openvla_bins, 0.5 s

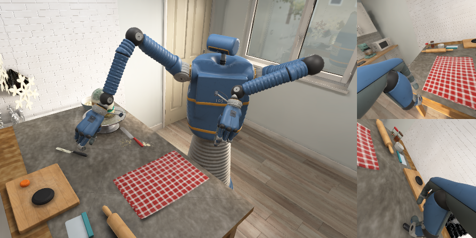R -557 166 1362, -39 79 47, -27 39 -88, 28, tips 29 36 180, 31 109 178, 10 70 120, -18 65 106. L 225 128 1325, -31 84 45, 11 -44 89, 10, tips 26 -50 198, 29 -100 200, 11 -70 120, -18 -65 107. Camera 960, 5 -86 -50

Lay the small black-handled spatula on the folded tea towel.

95 130 148 131 131 130 36 129 131 127 128 126 127 128 128 128 128 128 128 128 128 128 128 128 128 17 128 128 128 128 128 128 128 128 128 128 128 128
